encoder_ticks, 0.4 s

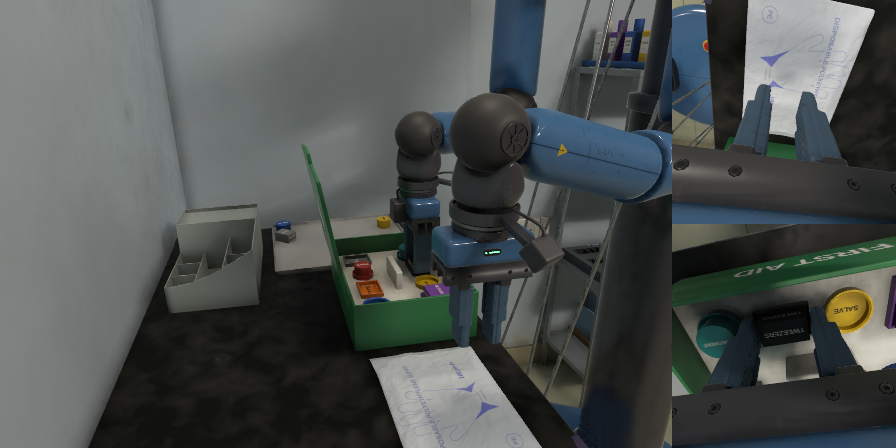R joints -36 -7 104 0 -97 37, 334 -31 65, 0 1 -100, 1 100 1, 47. L joints 13 -9 116 0 -107 -104, 367 282 121, 0 0 -100, 100 -2 0, 26. Torso joints 744. Base. Camera 581 717 432, -13 -93 -35, -99 16 -5
1640,1969,3231,2052,949,2464,47,2197,1945,3370,2048,831,865,26,744,0,0,2048

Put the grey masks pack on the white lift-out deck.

1716,1976,3293,2053,879,2444,47,2196,1946,3369,2048,831,866,26,744,0,0,2048
